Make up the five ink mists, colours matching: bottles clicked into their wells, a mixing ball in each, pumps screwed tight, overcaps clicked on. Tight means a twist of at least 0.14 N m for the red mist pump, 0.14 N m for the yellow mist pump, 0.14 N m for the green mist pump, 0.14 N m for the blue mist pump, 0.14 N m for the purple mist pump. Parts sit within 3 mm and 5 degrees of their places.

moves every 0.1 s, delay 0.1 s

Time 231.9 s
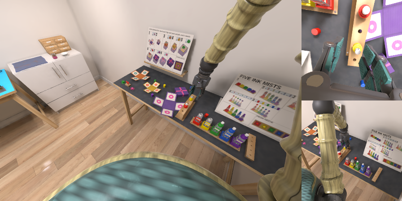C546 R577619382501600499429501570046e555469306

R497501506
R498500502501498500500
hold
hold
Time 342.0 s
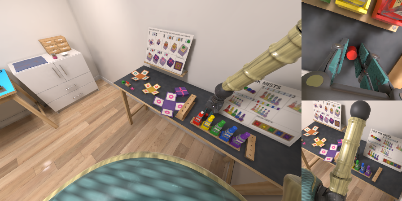C546 R602647359500600500422500563018e603481306

hold
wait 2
R500494500
R500487500
R499475499e506486480
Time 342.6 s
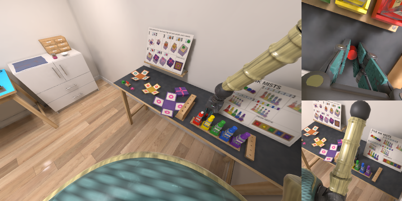C546 R602646359500600500422500563018e603480305

R498464498e505480471
R492456495
R485454491
R477456487
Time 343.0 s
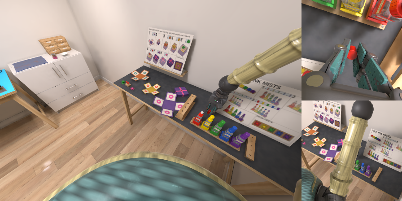C546 R600632358500600500422500563018e603472294

R472460485
R469468482
R469476482
R473488484
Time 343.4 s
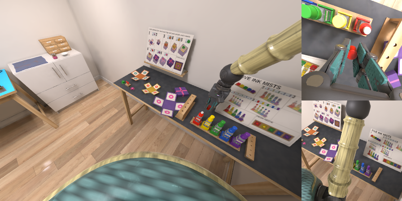C546 R590615352501600501422500563018e595461280

R478498487
R487505493
R494507497e503503505
R498505499e506503503
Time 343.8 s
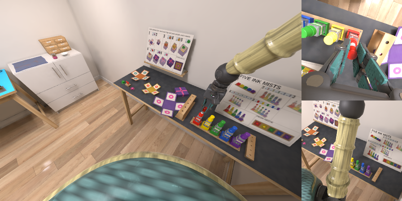C546 R581613346501600500422500563018e588457277

Re503501501
hold
hold
R499507501
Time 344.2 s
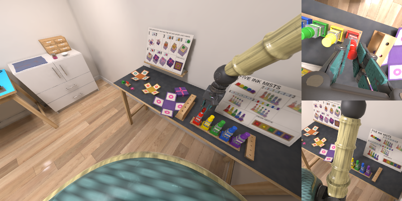C546 R580614346500600500422500563018e590458278

R500514501
R500517501
R500514500
R499511499
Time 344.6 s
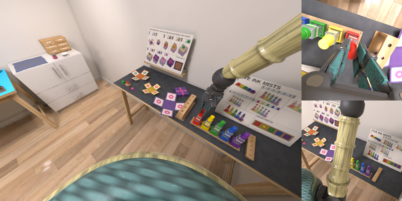C546 R580619346500600500422500563017e589460282

R499511499
R500512500
R500509500
R500510500
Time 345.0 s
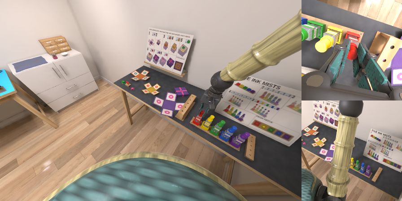C546 R580622346501600500422501563018e589461285

hold
hold
R499503501
R499498501
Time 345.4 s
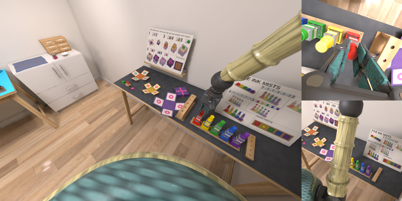C546 R580622346500600500422500563017e589461285

R499497500
hold
hold
hold
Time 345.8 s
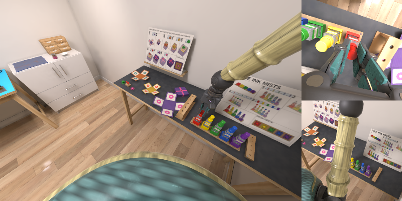C546 R580621346500600500422500563017e588460284

R500500501500500501521
hold
hold
hold
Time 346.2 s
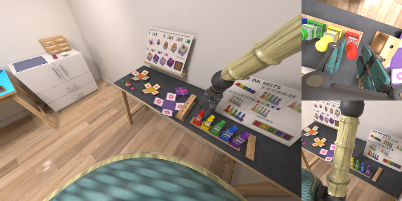C546 R580621346500600500422500563039e589461284

hold
hold
R500507499
R499516499
R499526500
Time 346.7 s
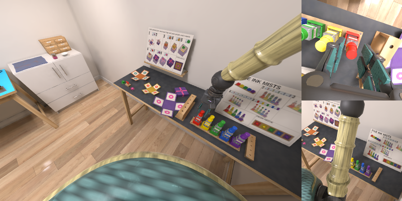C546 R580622346499600500422500563039e589461285

R500530500
R500525500
R500516499
R500507499
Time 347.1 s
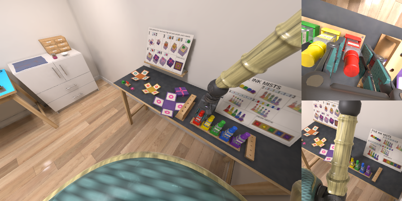C546 R580633346499600500422500563039e587466295

hold
hold
R499499500500500500461
hold
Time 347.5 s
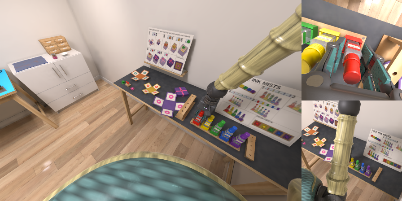C546 R580635346499600500422500563038e587467297

hold
R500500500
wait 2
R500504500
R500508500
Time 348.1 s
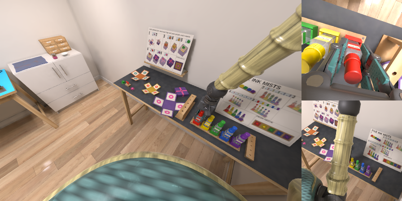C546 R580635346499600500422500563029e587467297

R500510500
R500511501
hold
hold
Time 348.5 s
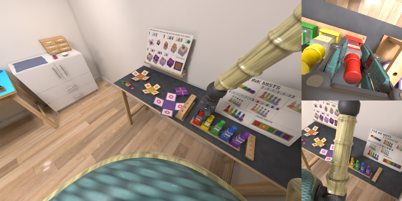C546 R580635347500600500422500563029e588468298

R499505501
R499499500
R499498500
hold
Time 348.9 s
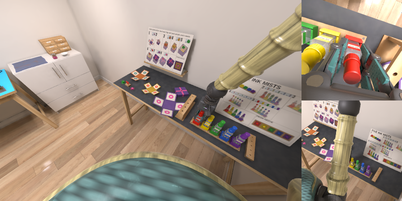C546 R580635346500600500422500563029e587467297

R499498501
hold
R499498501500500500510
hold
hold
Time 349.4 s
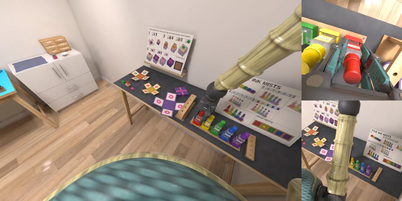C546 R580635346500600500422500563029e587467297

hold
hold
hold
R500494500
R500485499
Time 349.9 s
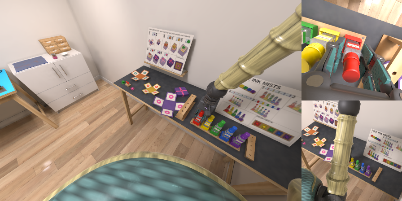C546 R580635346499600500422500563039e587467297

R499472499e505486474
R498462499e506482464
R495453499e503479458
R489451499500500500531e499479458
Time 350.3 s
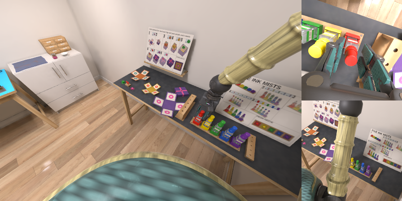C546 R580624346500600500422500563039e589462286

R484456499e495482464
R482466498e493487473
R485478499e494492483
R489488499e496496491
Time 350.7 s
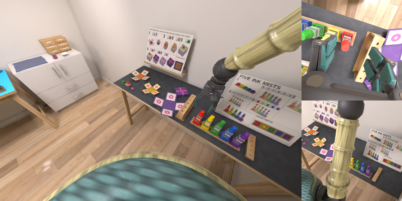C546 R574605346500600500422500563070e587454271

R494495500e499499497
Re501500499
hold
R500500500
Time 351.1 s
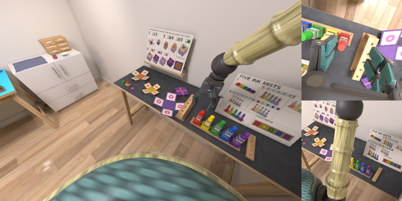C546 R571602345500600500422500563070e585453268

hold
hold
hold
hold
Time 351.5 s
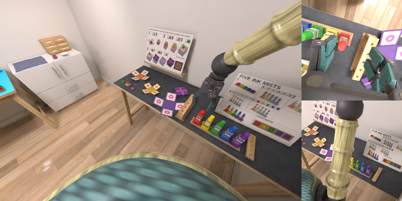C546 R571602345500600500422500563070e586453268

hold
hold
hold
hold
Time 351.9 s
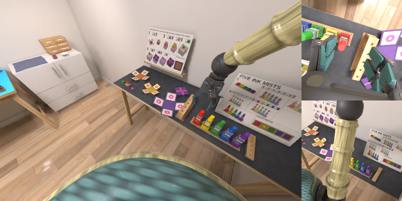C546 R571602345499600500422500563070e586453268

done
